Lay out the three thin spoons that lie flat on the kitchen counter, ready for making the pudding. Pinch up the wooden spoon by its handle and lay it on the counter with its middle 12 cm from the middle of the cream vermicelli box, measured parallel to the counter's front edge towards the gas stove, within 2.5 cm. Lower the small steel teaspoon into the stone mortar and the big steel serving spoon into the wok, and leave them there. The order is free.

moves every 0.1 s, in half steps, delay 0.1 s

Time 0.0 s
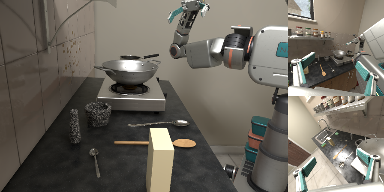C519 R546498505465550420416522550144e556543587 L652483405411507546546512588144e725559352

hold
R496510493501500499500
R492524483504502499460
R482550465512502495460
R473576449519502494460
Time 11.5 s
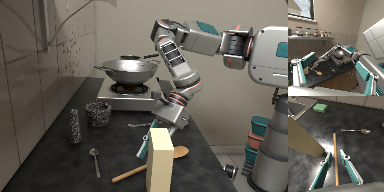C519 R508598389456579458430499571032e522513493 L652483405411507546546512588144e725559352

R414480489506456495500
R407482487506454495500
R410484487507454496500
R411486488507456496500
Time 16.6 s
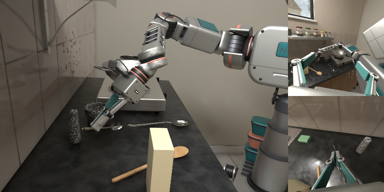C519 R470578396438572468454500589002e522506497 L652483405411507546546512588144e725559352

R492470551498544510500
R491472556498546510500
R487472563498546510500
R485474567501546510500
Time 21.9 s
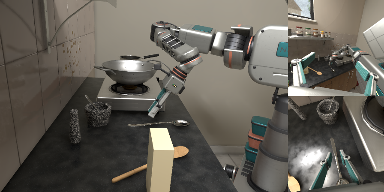C519 R516593460452588499498500600032e522516538 L652483405411507546546512588144e725559352

R507524499
hold
R500504500
hold
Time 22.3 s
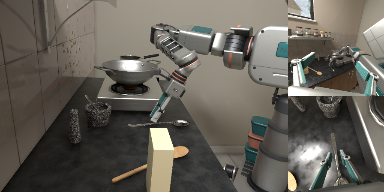C519 R517597459456590497494500600032e522519539 L652483405411507546546512588144e725558352

hold
R500510497
R500520497501502499500
R500528497
R500528497
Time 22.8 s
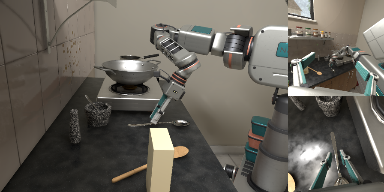C519 R517600459456590498494500600032e522519538 L652483405411507546546512588144e725559352

R499522499
R500514500
R500508500
hold
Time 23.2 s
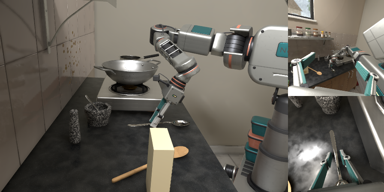C519 R517603459456590498495499600032e521520537 L652483405411507546546512588144e725559352

hold
R500502500500500500468
hold
hold
hold
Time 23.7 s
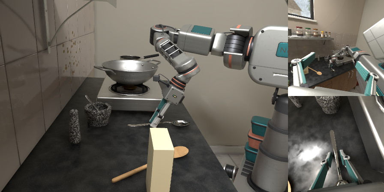C519 R517604459456590498495500600023e521520537 L652483405411507546546512588144e725559352

hold
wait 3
R500482500499498501500
R500460500498496504500
R499426501500492508500
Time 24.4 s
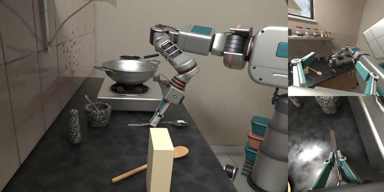C519 R517603459456590498494500600012e521520537 L652483405411507546546512588144e725559352

R496402504499490511500
R493384507499486514500
R488376511498486515500
R485376516498486515500
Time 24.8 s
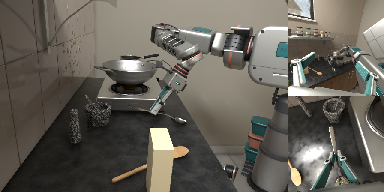C519 R516587459451587494488500599012e523519543 L652483405411507546546512588144e725559352

R482376522498488515500
R476378527499488514500
R471382531499488514500
R468392537498490513500
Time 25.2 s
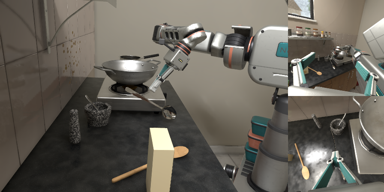C519 R513564463444582487479501598000e526520551 L652483405411507546546512588144e725559352

R476430527
hold
R496494501501500501500
hold
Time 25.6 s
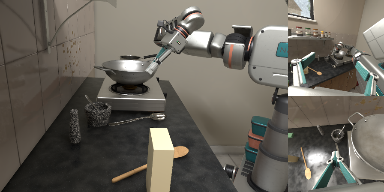C519 R509550468441579483474501597000e528523557 L652483405411507546546512588144e725559352

hold
R493514498501500499532
R482532495503498494500
R467562490508496490500
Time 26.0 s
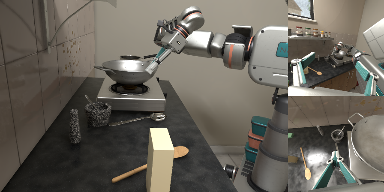C519 R509550468440579484474500597000e528523557 L652483405411507546546512588144e725559352

R455586486511494488500
R450604486512494486500
R450612486512494486500
R455618489512494486500
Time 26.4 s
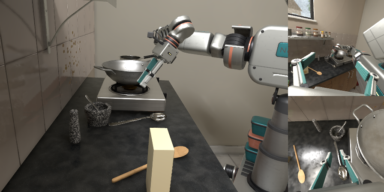C519 R502564465446583487471496596032e528524556 L652483405411507546546512588144e725558352

R459618491511494488500
R471614494509494489500
R479600497508494490500
R489578499507496493500
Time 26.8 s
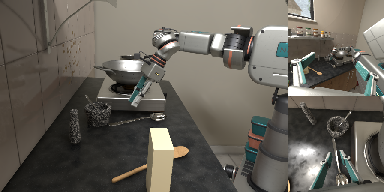C519 R494585464454588492468491594032e526524553 L652483405411507546546512588144e725558352

R494552500
R500528500
hold
hold
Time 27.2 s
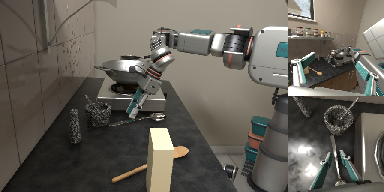C519 R493597464457590495466489593032e525525550 L652483405411507546546512588144e725558352

hold
hold
R500510497499500499500
R500520497
R500528497500502497500
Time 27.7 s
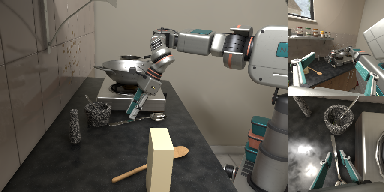C519 R493597463457590494466490593032e525525550 L652483405411507546546512588144e725559352

R500528497
R501522499
R501516499
hold
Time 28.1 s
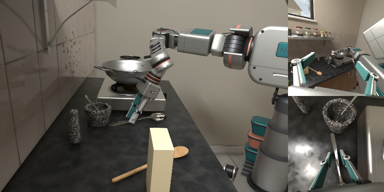C519 R493602463458591495467490594032e525525549 L652483405411507546546512588144e725559352

hold
hold
R501500501500500500468
hold
hold
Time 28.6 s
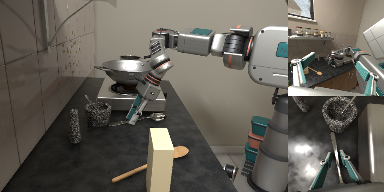C519 R493603463458590495466490594032e525525549 L652483405411507546546512588144e725559352

hold
hold
hold
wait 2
R506488489499498501500
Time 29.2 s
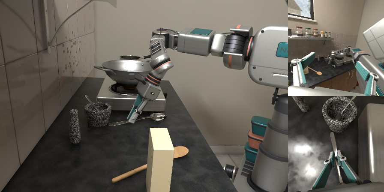C519 R493603463458590495467490594012e525525549 L652483405411507546546512588144e725559352

R514474474498496504500
R527450452497494506500
R536432441495494507500
R537406442494494508500
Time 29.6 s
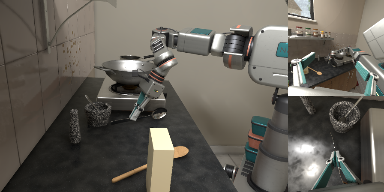C519 R496597458456589492464491593002e524524546 L652483405411507546546512588144e725559352

R531392456494496508500
R518382481494498508500
R507378505494500508500
R493382531494502508500
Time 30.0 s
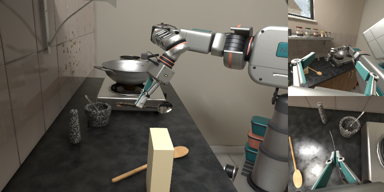C519 R501578451451586487463493592002e523519542 L652483405411507546546512588144e725559352

R485388552495506507500
R475398568497506506500
R469404576497508506500
R465410580498508507500
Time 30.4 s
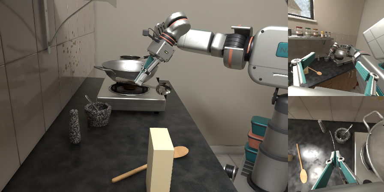C519 R498558460447584485465494593002e526520551 L652483405411507546546512588144e725559352

R462412583498508507500
R459414586498508510500
R457418587497508511500
R456428583496506514500
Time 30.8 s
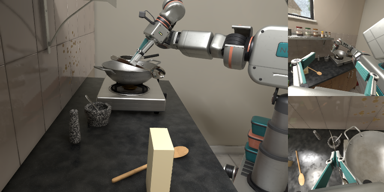C519 R491541475443581485469495595002e530525559 L652483405411507546546512588144e725559352

R455438578496502517500
R449452575493498522500e537536553
R442470576491494529500e554550569
R439498579490492531500e572562580
